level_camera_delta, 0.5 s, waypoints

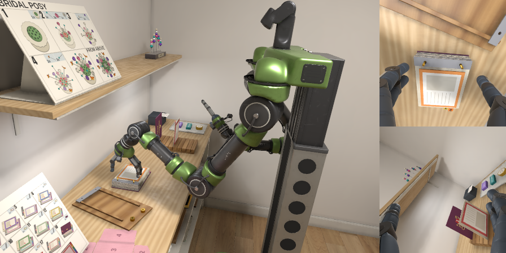R 133 468 1452, -42 -16 89, 43 83 35, 126, tips 0 -81 143, 12 79 143, -12 80 143. L -254 668 1116, 1 99 10, -98 -1 19, 115, tips 0 68 146, 12 -64 147, -12 -66 147. Base. Camera 760, 2 36 93, 100 -6 0

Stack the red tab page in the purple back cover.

R500500500i500500500m500500499 L520475545519503496458t500479500i500522500m500523500 B500500500
